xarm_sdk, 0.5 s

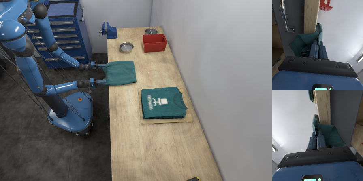R 483 -118 893, 100 -3 0, 0 0 -100, 7. L 488 88 895, 100 -3 0, 0 0 100, 7. Base. Camera 603 -1023 1991, 11 57 -81, 99 -15 3
right.set_servo_cartesian([482.9, -118.0, 893.3, -90.0, -0.1, -91.5])
right.set_gripper_position(63)
left.set_servo_cartesian([488.0, 88.1, 895.2, 90.0, 0.0, 88.5])
left.set_gripper_position(66)
base.move(0.0, 0.0, 0.0)

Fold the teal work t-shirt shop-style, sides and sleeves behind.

right.set_servo_cartesian([485.0, -121.9, 922.1, -92.2, 0.0, -91.1])
right.set_gripper_position(47)
left.set_servo_cartesian([489.9, 92.3, 922.5, 92.1, 0.1, 88.6])
left.set_gripper_position(51)
base.move(-0.2, 0.0, 0.0)
